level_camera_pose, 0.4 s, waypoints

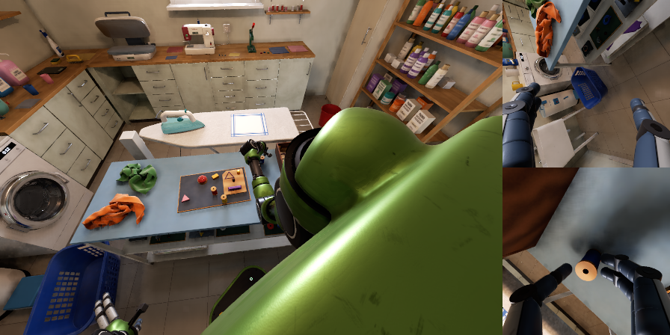R 70 811 708, 17 96 23, -57 29 -77, 41, tips 0 -29 145, 12 29 146, -12 28 146. L -418 713 -37, -59 69 42, 56 72 -41, 126, tips 0 75 145, 12 -74 147, -12 -74 147. Base. Head -48 52. Camera 855, 0 79 61, 100 0 0
R518703427517596523443529423041t500500500i500500500m500500500 L395678241441569542556572459126t500500500i500500500m500500500 B500500500 E500500

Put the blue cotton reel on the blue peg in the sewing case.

R518703427517596523443529423023t500508500i500493500m500494500
